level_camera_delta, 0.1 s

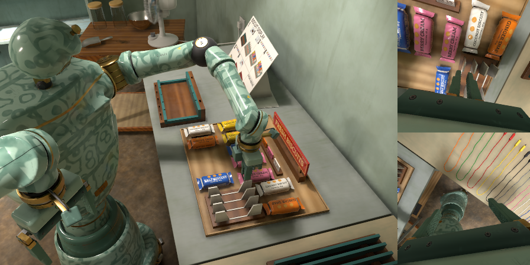R -269 524 313, 0 100 0, -46 0 -89, 110. L 124 730 627, 0 100 -1, 20 -1 -98, 14. Base. Camera 838, -2 66 75, 100 3 0

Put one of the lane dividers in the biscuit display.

L503522501501499500500 B500500500
